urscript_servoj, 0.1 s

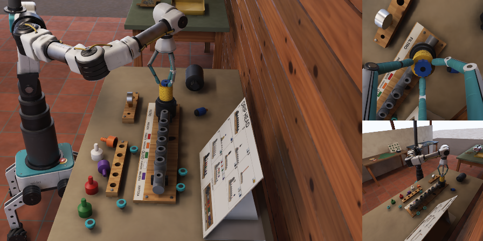R joints 103 63 -82 85 -89 104 -142, 565 -370 177, 0 0 -100, 97 -26 0, 46, tips 0 -29 199, 25 15 200, -26 14 199. Torso joints 270. Base. Camera 132 -1836 1024, 27 78 -56, 95 -31 2
servoj([1.7952, 1.0915, -1.4348, 1.4792, -1.5446, 1.8116, -2.4850])
rq_move(188)
set_thumb([0.000, -0.029, 0.199])
set_index([0.025, 0.015, 0.200])
set_middle([-0.026, 0.014, 0.199])
set_torso([0.270])
set_base([0.000, 0.000, 0.0000])

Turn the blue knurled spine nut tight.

servoj([1.7940, 1.0903, -1.4346, 1.4789, -1.5438, 1.8110, -2.4837])
rq_move(189)
set_thumb([0.000, -0.028, 0.199])
set_index([0.024, 0.014, 0.200])
set_middle([-0.025, 0.015, 0.199])
set_base([0.000, 0.000, -0.0001])
